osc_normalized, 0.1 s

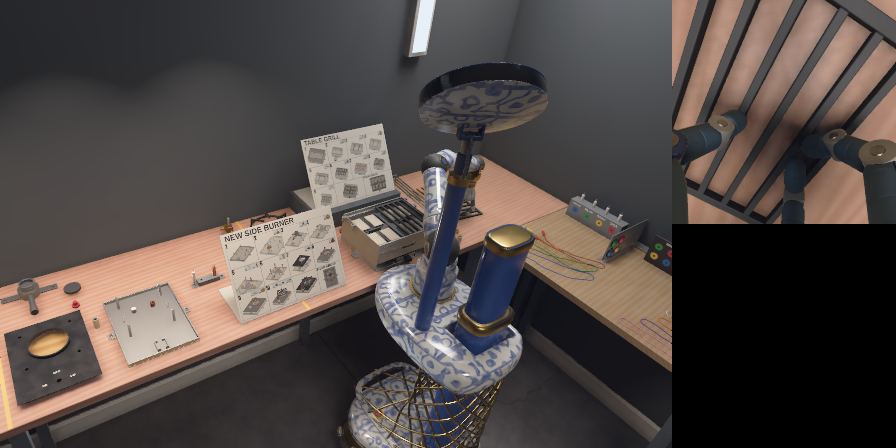R 409 -480 15, 11 -1 -99, -99 12 -11, 42, tips 0 -42 146, 13 19 141, -13 18 141. Base. Camera -816 1087 1202, 66 -49 -57, -55 -83 8

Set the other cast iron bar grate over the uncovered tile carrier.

[-0.001, -0.001, 0.027, 0.000, 0.000, 0.000, 0.62, 0.000, 0.000, 0.000, 0.000, 0.000, 0.000, 0.000, 0.000, 0.000, 0.000, 0.000, 0.000]
